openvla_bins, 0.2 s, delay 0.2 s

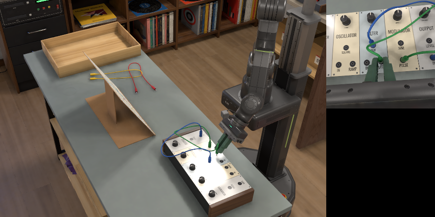R 221 158 1628, -51 79 32, -44 -57 70, 11. Base. Camera 2118, 0 -77 -63

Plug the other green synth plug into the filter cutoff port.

128 133 133 128 128 128 1 128 128 128
